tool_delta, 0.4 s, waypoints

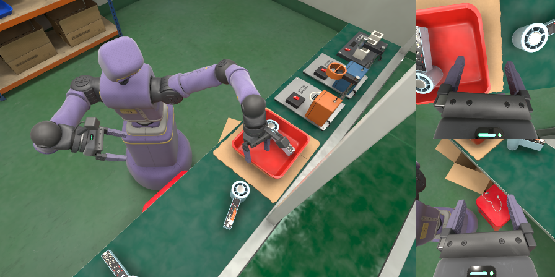R -228 583 333, 84 53 14, 17 0 -99, 68. L 175 664 359, 22 92 -33, -83 -1 -56, 68. Camera 778, 2 85 53, 100 -2 0

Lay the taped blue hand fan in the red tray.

R500500500500500500500 L542595527481505541500
